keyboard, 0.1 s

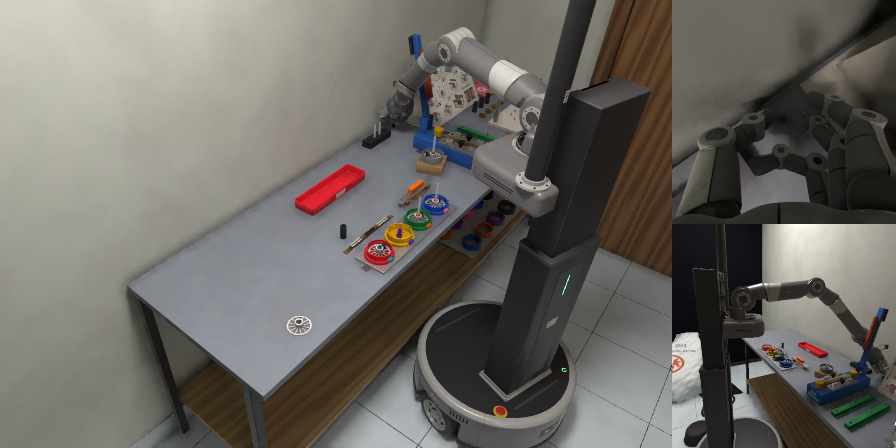R 257 1101 2121, -7 80 60, 98 -4 17, 24, tips 0 -25 176, 30 37 179, 0 22 178, -30 -25 126. Base. Camera 1949, 0 62 78, 100 0 0

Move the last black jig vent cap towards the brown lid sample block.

> f5
